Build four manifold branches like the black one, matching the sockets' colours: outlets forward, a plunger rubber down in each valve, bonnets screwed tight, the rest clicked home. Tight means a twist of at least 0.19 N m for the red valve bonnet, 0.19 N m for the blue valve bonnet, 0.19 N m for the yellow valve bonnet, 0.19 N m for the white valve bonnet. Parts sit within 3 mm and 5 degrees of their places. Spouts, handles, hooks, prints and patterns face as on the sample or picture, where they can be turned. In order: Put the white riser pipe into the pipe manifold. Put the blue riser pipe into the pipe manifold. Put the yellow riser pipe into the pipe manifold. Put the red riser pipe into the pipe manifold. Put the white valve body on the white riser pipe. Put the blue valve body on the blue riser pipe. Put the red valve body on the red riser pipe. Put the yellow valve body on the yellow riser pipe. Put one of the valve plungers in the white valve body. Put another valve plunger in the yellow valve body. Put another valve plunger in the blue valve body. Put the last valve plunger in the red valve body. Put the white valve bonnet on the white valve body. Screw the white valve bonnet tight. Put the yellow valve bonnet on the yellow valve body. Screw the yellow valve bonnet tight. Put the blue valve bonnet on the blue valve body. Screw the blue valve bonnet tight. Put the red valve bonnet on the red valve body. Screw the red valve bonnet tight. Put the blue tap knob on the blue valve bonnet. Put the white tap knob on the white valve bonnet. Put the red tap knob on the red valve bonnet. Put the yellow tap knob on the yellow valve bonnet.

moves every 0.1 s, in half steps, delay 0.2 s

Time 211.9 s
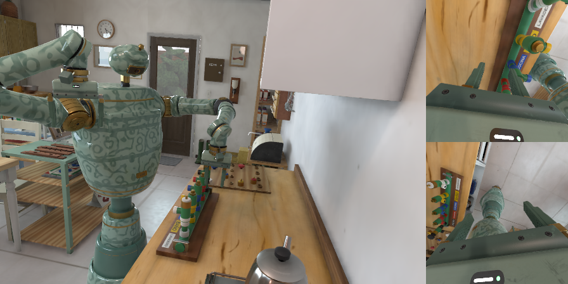C515 R402549441500600500409500458110e342528420 L511611495500600500401500513053e517542568

L551518592503488501500e512510588
L549520592503486501500e506508584
L545518594500486500500e501506586
L543516595500486500500e496512586
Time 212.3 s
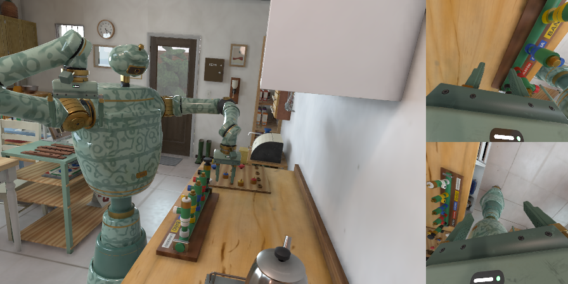C515 R402549441500600500409500458110e342528420 L523615515499600500400499503053e519543588

L541518594502486499500
L541518595502486499500
L538516597500486500500
L534518598500486500500
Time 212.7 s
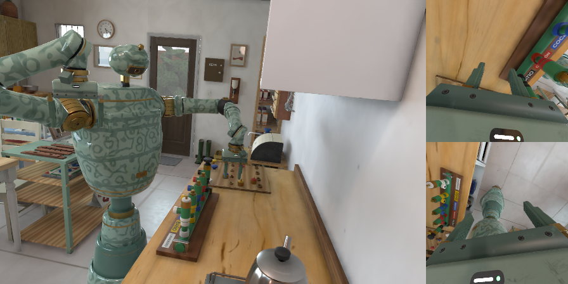C515 R402549441500600500409500458110e342528421 L532619536499600500400499492053e517546607

L532518599502488499500
L530518598502488499500
L530518598500486500500
L528518601500486500500
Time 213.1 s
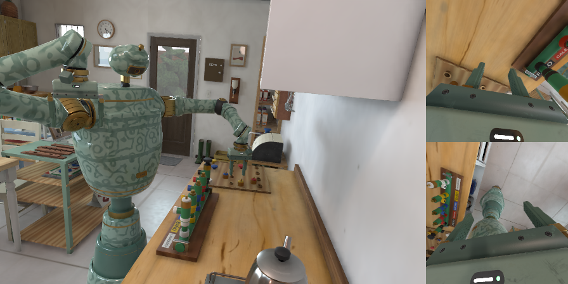C515 R402549441500600500409500458110e342528420 L540623558499600500402499482053e511549624

L528518599500486500500
L529522596502486499500
L527538591502486499500
L524552579500488500500
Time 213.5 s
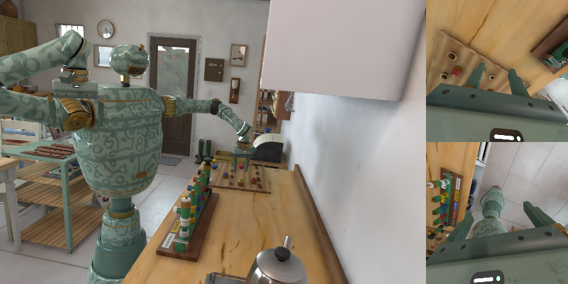C515 R402549441500600500409500458110e342528420 L546628580499600499404499471053e503552636

L515556552500492500500
L508550525
L503530507502498499500
hold
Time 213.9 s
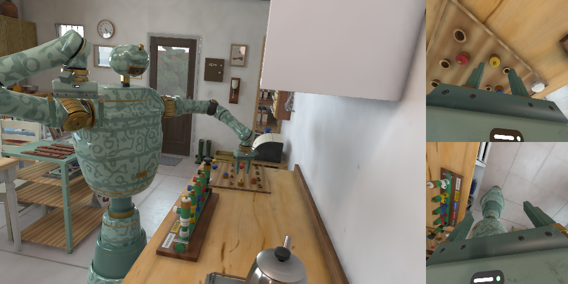C515 R402549441500600500409500458110e342528420 L550639595499600500407499464053e502554638

hold
L498498501
hold
hold
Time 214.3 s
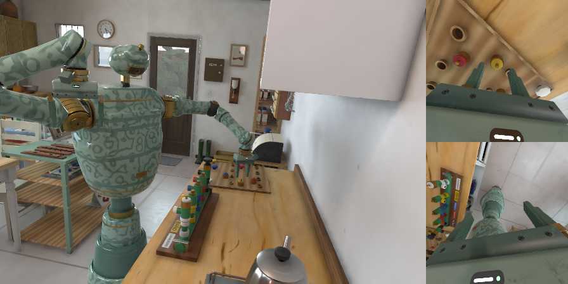C515 R402549441500600500409500458110e342528420 L550641595499600500407499464053e502555638

L500518500e504498494
L500536500e508502488
L500542500e511508485
L500542500
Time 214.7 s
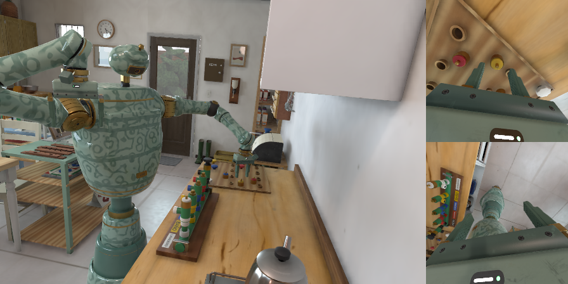C515 R402549441500600500409500458110e342528421 L550644595499600500407499464053e503555636

L500532500
L500520500
L498510501
L500502500499498498460
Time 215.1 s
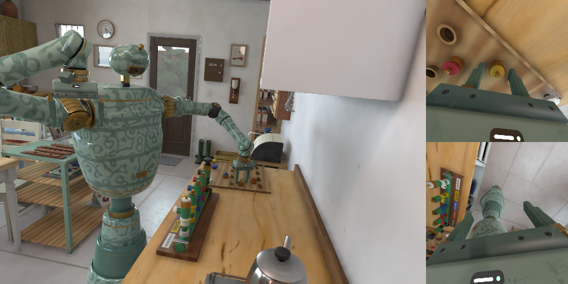C515 R402549441500600500409500458110e342528420 L550652595499600501407499464053e505557634

L500500500499498498460
L498500501500500500460
L498500501500500500490
L500500500500500500490
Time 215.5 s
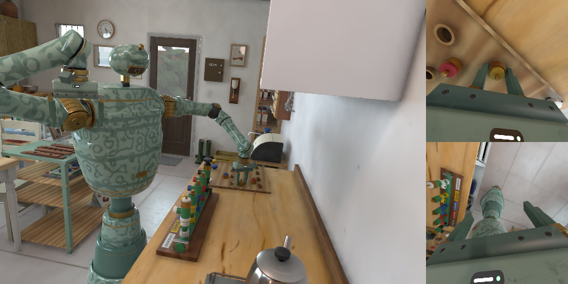C515 R402549441500600500409500458110e342528420 L550653595500600500407500463036e505557634

L500500500500500500490
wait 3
L499476503
L498452496
L489454468500492500500
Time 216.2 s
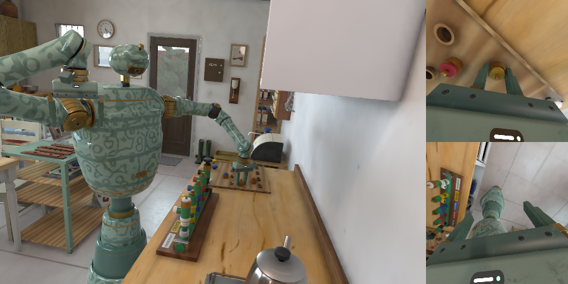C515 R402549441500600500409500458110e342528420 L550651595500600500407500463036e504557635

L479466437500484500500
L475470417500478500500
L473468407500476500500
L470468406501476502500e530486453
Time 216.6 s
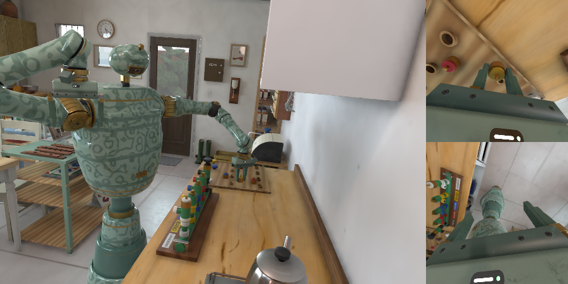C515 R402549441500600500409500458110e342528420 L547643583500600500412500453036e506555633

L468466407499474503500e531482448
L466466408498474501500
L464466407500474500500
L464466407500474500500
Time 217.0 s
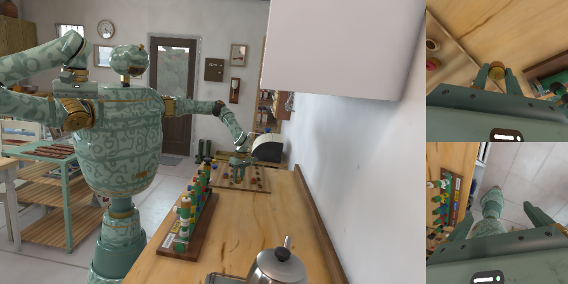C515 R402549441500600500409500458110e342528421 L540636563500600500422500437036e512552623

L463468409500474500500
L461466410498474501500
L457466412498474501500
L455466412500474500500
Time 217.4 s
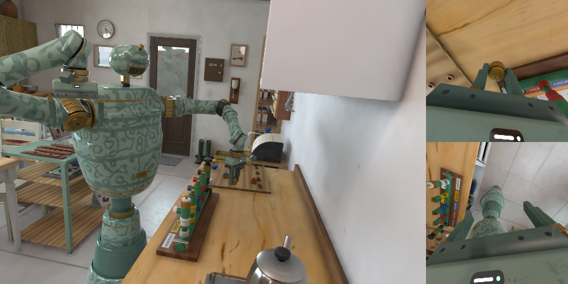C515 R402549441500600500409500458110e342528421 L532629542500600500436500423036e517548608

L453466413500474500500
L452466414498474501500e503468419
L451466417498474501500
L447466418500474500500
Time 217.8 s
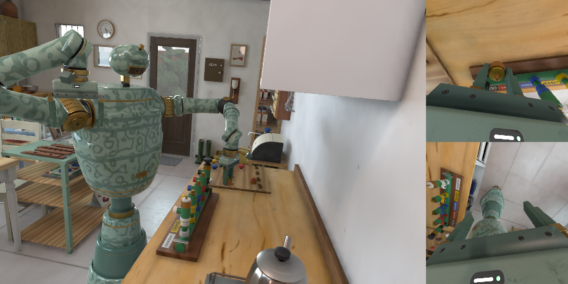C515 R402549441500600500409500458110e342528420 L522621522500600500453500412036e519542591

L443466420500476500500
L441466420498476501500
L440466423498474501500
L438468424500474500500
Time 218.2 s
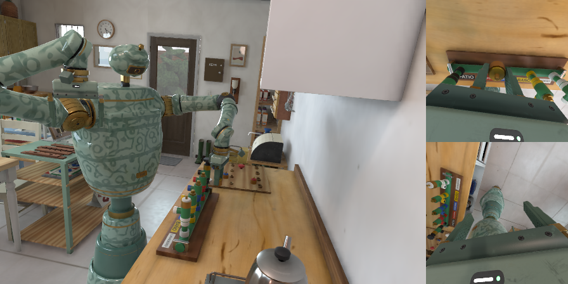C515 R402549441500600500409500458110e342528420 L510614504500600500471500404036e517535572

L437466424500476500500
L437466424498476501500
L439470426498476501500
L452488442500480500500
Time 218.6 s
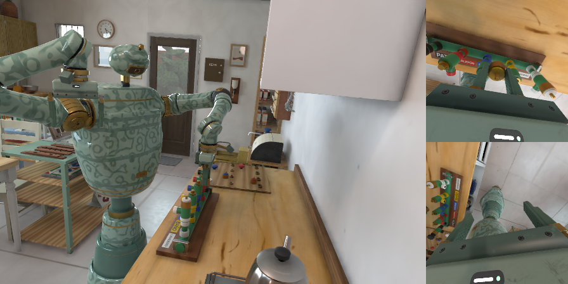C515 R402549441500600500409500458110e342528420 L496607487500600500490500400036e509529555

L466504460499484498500
L483508481
L496502495498498501500
hold
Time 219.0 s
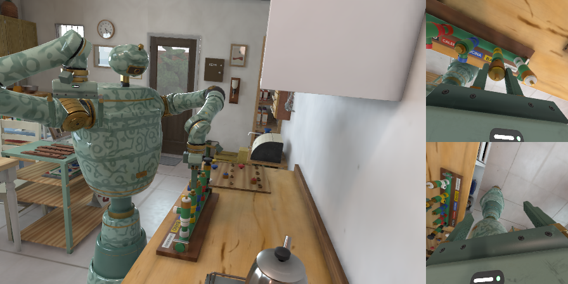C515 R402549441500600500409500458110e342528420 L488606477501600500502500400036e502529544

hold
L501514502
L501528502
L501530502
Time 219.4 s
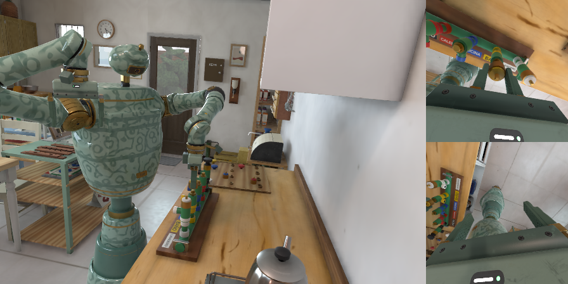C515 R402549441500600500409500458110e342528420 L489608477500600500502500400036e503529545

L501522502
L500510500
L500504500
hold
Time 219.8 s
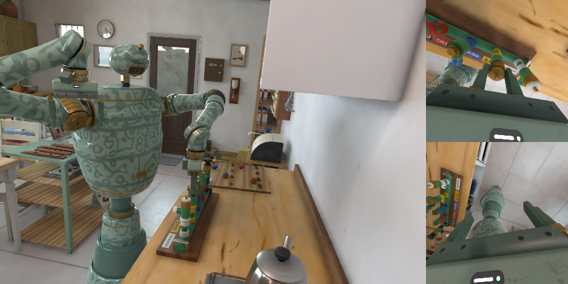C515 R402549441500600500409500458110e342528420 L489612477500600500502500400036e503532544

hold
L500504500500544500500
L500504500500590500500
L501504502500606500500
L501504502500606500500
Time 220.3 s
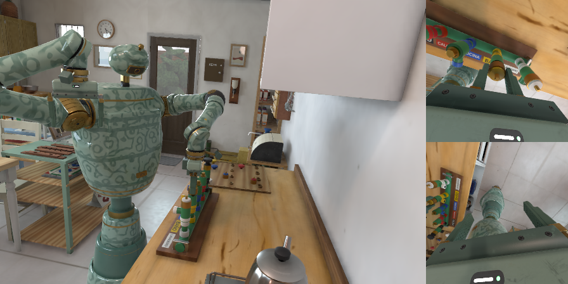C515 R402549441500600500409500458110e342528420 L489612477501600500479500402036e504535544

L501504502500606500500
L501504502500608500500
L501502502500608500500
L501502502502608499500
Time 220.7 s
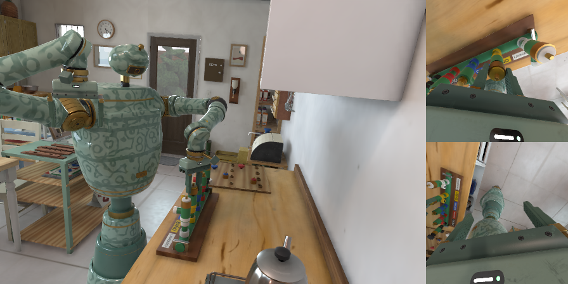C515 R402549441500600500409500458110e342528420 L489612477500600500415500447036e507543546

L501502502502608499500
L503502501500608500500
L503502501500606500500
L503502501500606500500
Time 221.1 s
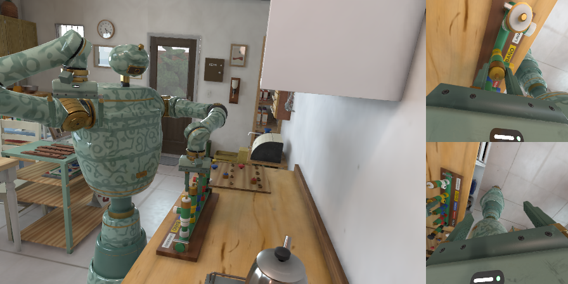C515 R402549441500600500409500458110e342528420 L488612477500600500403500525036e508550547

L503502501500608500500
L503502501499608498500
L503502501499608498500
L503502501500608500500
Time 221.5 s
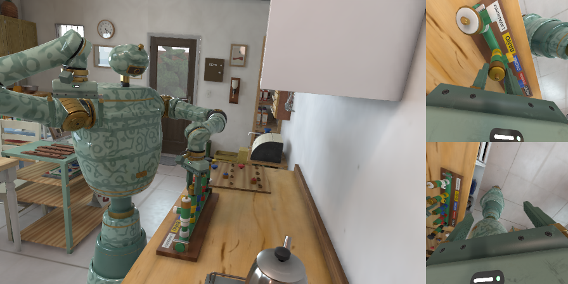C515 R402549441500600500409500458110e342528420 L488612477500600500451499587036e507556547

L504502500500606500500
L504502500499606498500
L504502500499608498500
L504502500500608500500
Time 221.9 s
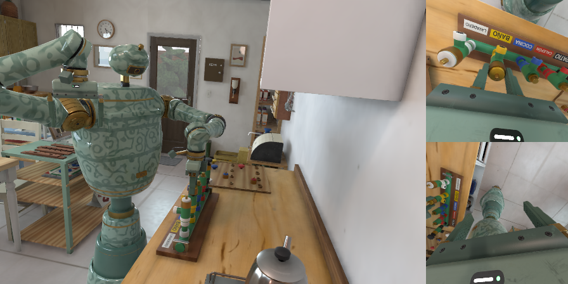C515 R402549441500600500409500458110e342528420 L488612477500600501530499595036e506563547

L504500500500608500500
L504500500499606498500
L504500500499606498500
L504500498500606500500
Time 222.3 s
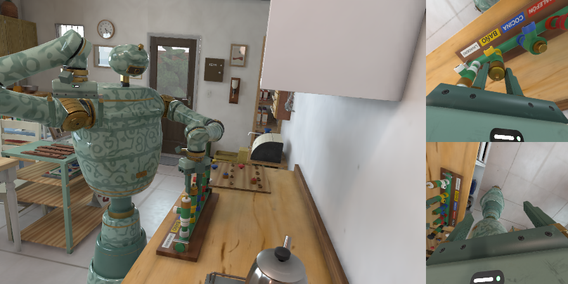C515 R402549441500600500409500458110e342528420 L488613477500600501590500544036e505568547

L504500498500606500500e484538498
L504500500498600501500
L504500498500562500500
L502500499500522500500
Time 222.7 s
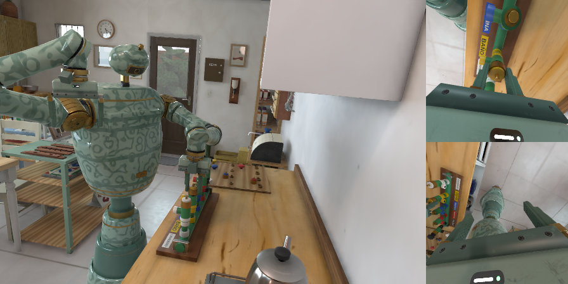C515 R402549441500600500409500458110e342528420 L488613477500600500594500466036e502575546

hold
hold
L502500499500500500510
hold
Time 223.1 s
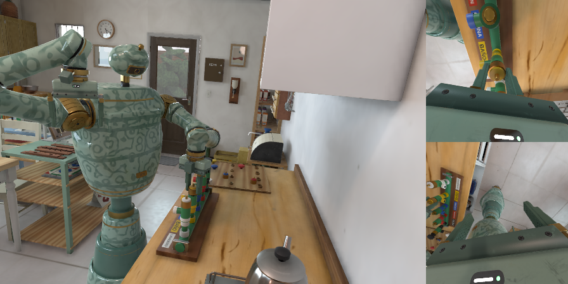C515 R402549441500600500409500458110e342528420 L488613477500600501587500450036e502576546

hold
L501500502
L501500502500494500500
L501498502500454500500
